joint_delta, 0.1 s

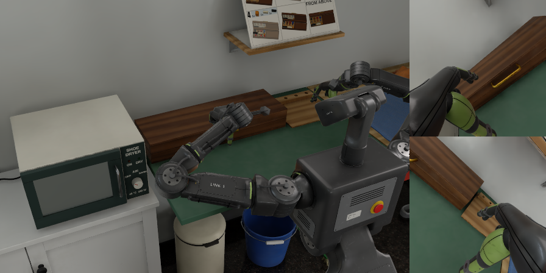R joints 111 61 -74 125 -96 90 -124, 417 -210 179, 6 1 -100, 99 13 6, 96, tips 15 -12 123, 24 106 124, 6 106 125, -10 40 66, -21 39 59. L joints 109 66 -73 135 70 -85 64, 425 216 184, 31 -2 -95, -95 7 -31, 96, tips 15 12 123, 24 -106 124, 7 -106 125, -10 -40 66, -22 -39 59. Torso joints 278. Base. Camera -753 804 1056, 76 -33 -57, -40 -92 0

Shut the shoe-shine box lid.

R502501502500504503498500t500501500i500500500m500500500r500500500l501500500 L513507512481551488470500t500500500i500500499m500500500r500500500l500501500 B500500500
